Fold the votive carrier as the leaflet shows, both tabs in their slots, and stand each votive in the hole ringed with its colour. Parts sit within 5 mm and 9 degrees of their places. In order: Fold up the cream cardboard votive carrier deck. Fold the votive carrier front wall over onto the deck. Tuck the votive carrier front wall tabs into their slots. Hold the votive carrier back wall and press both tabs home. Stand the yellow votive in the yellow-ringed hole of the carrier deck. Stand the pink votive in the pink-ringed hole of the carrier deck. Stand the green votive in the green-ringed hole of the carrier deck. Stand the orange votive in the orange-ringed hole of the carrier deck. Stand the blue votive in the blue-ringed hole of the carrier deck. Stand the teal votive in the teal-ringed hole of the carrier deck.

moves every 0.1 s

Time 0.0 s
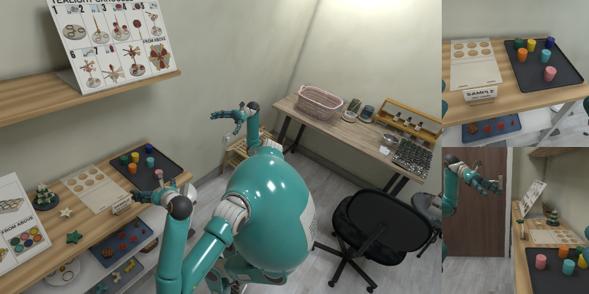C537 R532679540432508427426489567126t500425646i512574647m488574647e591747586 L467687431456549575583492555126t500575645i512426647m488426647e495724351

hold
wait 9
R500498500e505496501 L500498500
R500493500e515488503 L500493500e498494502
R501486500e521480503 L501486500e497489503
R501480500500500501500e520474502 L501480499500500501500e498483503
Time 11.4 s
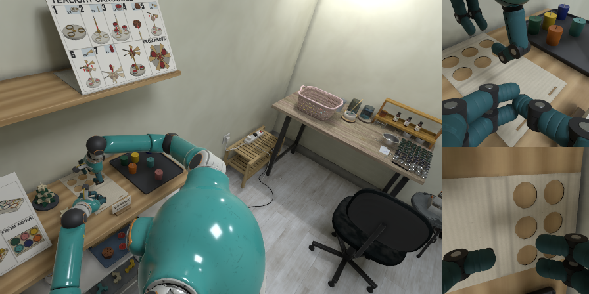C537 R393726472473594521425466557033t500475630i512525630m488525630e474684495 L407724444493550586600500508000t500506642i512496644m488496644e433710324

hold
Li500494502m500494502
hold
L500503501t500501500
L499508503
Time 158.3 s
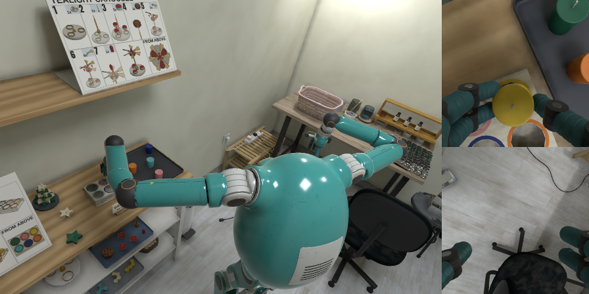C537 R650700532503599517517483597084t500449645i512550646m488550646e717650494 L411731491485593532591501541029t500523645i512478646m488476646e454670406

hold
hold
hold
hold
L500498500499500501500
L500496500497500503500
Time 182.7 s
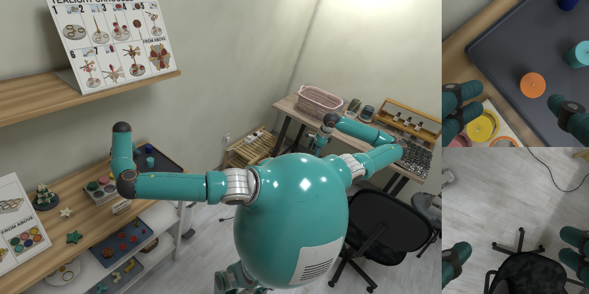C537 R650700532504599517517483597084t500449645i512550646m488550646e717650494 L423719505494592538599502511061t500540645i512462646m488461646e452665411

L520514518496503498500
L510513509
L503509503
L501505500500500499500
hold
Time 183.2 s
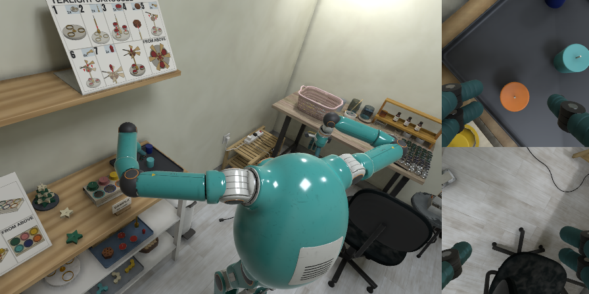C537 R650699532503599517517483597084t500449645i512550646m488550646e717650494 L427725509497593536600500509061t500540645i512462646m488461646e453670417

L500500500
hold
L500503501t500498500i500501500m500501500
L500510501t500495499i500504500m500504500
L499517501t500499500i500501500m500501500
L499522501t500495500i500504500m500504500
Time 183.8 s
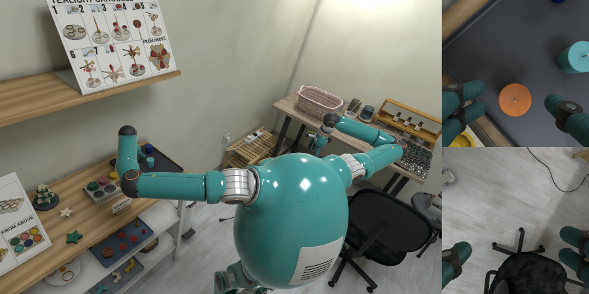C537 R650700532503599517517483597084t500449645i512550646m488550646e717650494 L427730509497593536600500509056t500537645i512464646m488463646e454672418

L500522500t500499500i500501500m500502500
L500518500t500496500i500503500m500503500
L499511500t500501500i500500501m500501500
L500505500
hold
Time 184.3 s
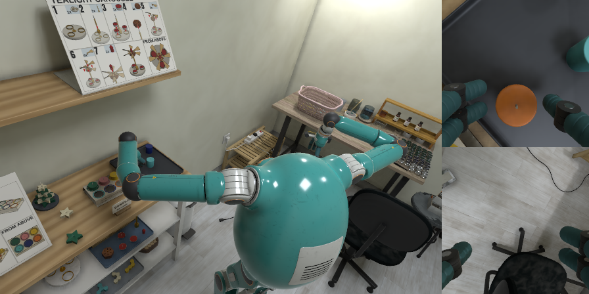C537 R650699532503599517517483597084t500449645i512550646m488550646e717650494 L427737509497593536600500509053t500536645i512465647m488465646e455676419

hold
Lt500492500i500509499m500508500
Lt500488500i500513499m500512500
Lt500488500i500513499m500512500
Lt500498500i500502500m500501500
Lt500496499i500503499m500503499
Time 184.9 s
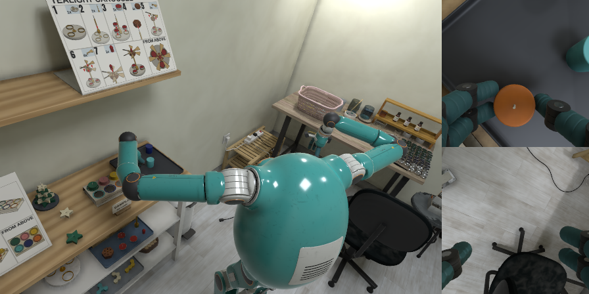C537 R650699532503599517517483597084t500449645i512550646m488550646e717650494 L427737509497593536600500509033t500526645i512476646m488475647e455676419

Lt500493497i500504498m500506498
Lt500489497i500508498m500509498
Lm500509498
hold
Lt500493498i500505499m500508498
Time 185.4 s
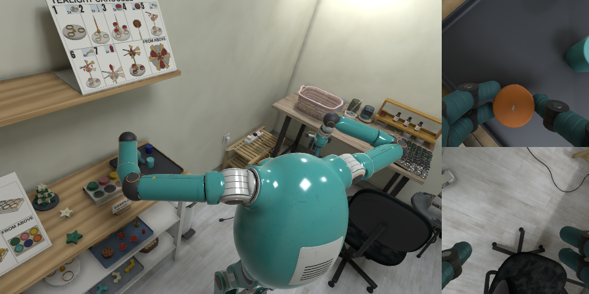C537 R650699532503599517517483597084t500449645i512550646m488550646e717650494 L427737509497593536600500509030t500524645i512478645m488476646e455676419

Lt500495499i500503500m500506499
hold
hold
L500495500t500493498i500504499
L500488500
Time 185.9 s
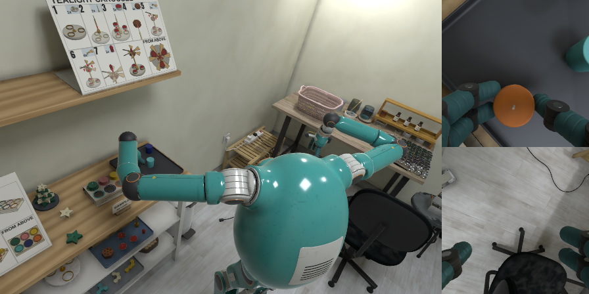C537 R650700532503599517517483597084t500449645i512550646m488550646e717650494 L427736509497593536600500509030t500524645i512478646m488476646e454675418

L500477499
L500470494501499500500
L497471481502497500500
L493479466501496501500e496479464
L490487458499494502500
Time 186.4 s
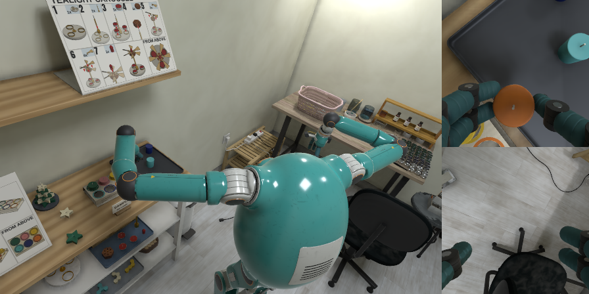C537 R650700532503599517517483597084t500449645i512550646m488550646e717650494 L426723501494593538599501513030t500524645i512478646m488476647e453666408

L488494457497491502500
L488502463497490501500
L490510471498492499500
L494512483499495499500
L498511494
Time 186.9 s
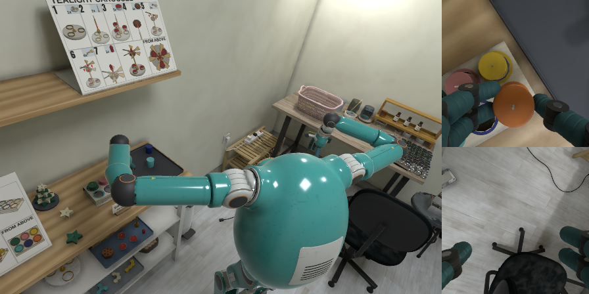C537 R650700532503599517517483597084t500449645i512550646m488550646e717650494 L421724483488594533596503527030t500524645i512478646m488476647e454656396

L499507499499499500500
hold
hold
hold
L500501499
L501503499500500501500
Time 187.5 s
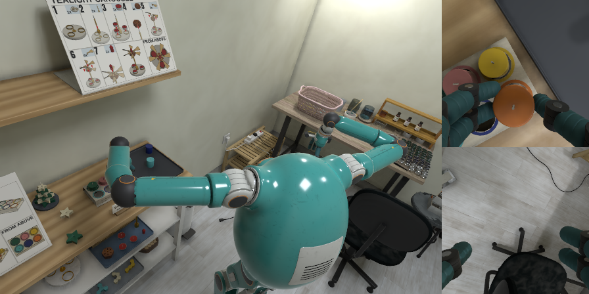C537 R650699532503599517517483597084t500449645i512550646m488550646e717650494 L421726483488594532596503528030t500524645i512478646m488476647e454657396

L501505499
L500506499
L500506500
L500505500
L500505500
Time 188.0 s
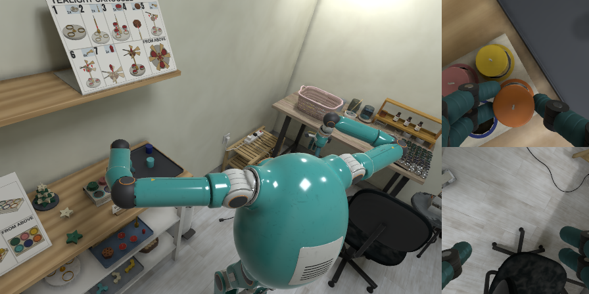C537 R650699532503599517517483597084t500449645i512550646m488550646e717650494 L421729483487594532596504528030t500524645i512478646m488476647e454658396

L500506500
L500506500
L500505500
L500505500
L500505500
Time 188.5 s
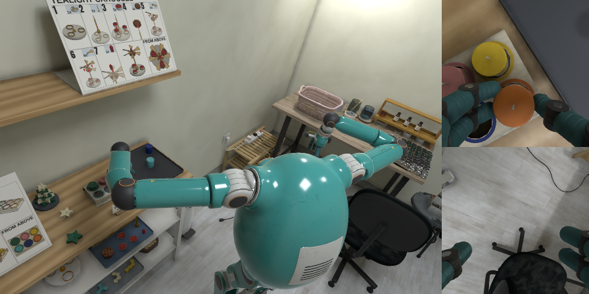C537 R650699532503599517517483597084t500449645i512550646m488550646e717650494 L421732483487594532596504528030t500524645i512478646m488476647e454660396

L500505500
L501506500
L501506500
L500505500
L499505500
